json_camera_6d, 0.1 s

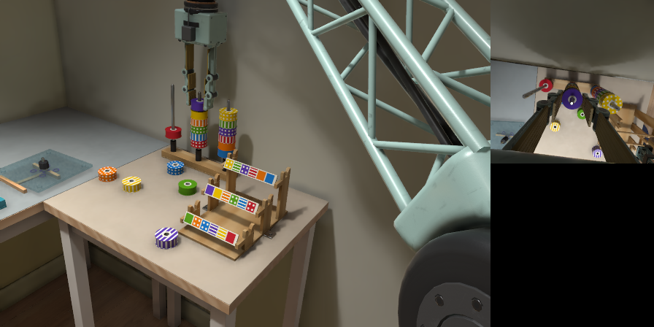R -131 -187 1199, -6 89 45, 83 29 -47, 50. Base. Camera 596, 7 -89 -44
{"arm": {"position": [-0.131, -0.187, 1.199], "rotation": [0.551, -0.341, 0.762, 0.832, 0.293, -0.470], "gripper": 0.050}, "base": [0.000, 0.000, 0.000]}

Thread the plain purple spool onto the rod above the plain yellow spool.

{"arm": {"position": [-0.131, -0.183, 1.200], "rotation": [0.551, -0.344, 0.760, 0.832, 0.297, -0.468], "gripper": 0.046}, "base": [0.000, 0.000, 0.000]}
